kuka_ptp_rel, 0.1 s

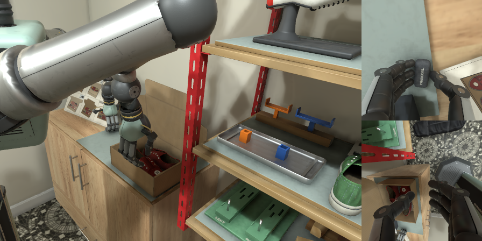R joints 120 25 -114 142 -63 -3 -2, 365 -85 298, 19 8 -98, -89 -41 -20, 28, tips 0 -24 144, 23 22 147, 0 22 146, -23 22 146. L joints 72 80 -114 79 -48 4 10, 363 621 37, 0 0 -100, -16 99 0, 30, tips 0 25 145, 23 -22 147, 0 -23 147, -23 -23 146. Torso joints 859. Base. Camera 199 -739 755, 36 82 -44, 92 -38 6

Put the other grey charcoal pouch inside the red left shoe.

R: GRIP(28.4)
L: PTP_REL {A1 -0.02, A2 -0.02, A3 0.00, A4 -0.05, A5 0.02, A6 0.04, A7 -0.02}
L: GRIP(14.1)
L: SET_thumb({thumb_x 0.0, thumb_y -1.0, thumb_z -0.9})
L: SET_index({index_x 0.0, index_y -1.0, index_z -0.3})
L: SET_middle({middle_x 0.0, middle_y -1.0, middle_z -0.4})
